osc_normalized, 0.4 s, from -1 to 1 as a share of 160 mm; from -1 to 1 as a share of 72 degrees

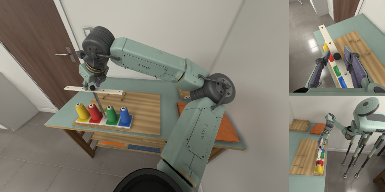R 601 290 1060, 32 56 -77, 87 -50 0, 42. Base. Camera 241 7 1310, 76 7 -64, 9 -100 0

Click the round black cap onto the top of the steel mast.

[-0.122, -0.213, 0.407, 0.000, 0.000, 0.000, 0.30, 0.000, 0.000, 0.000]
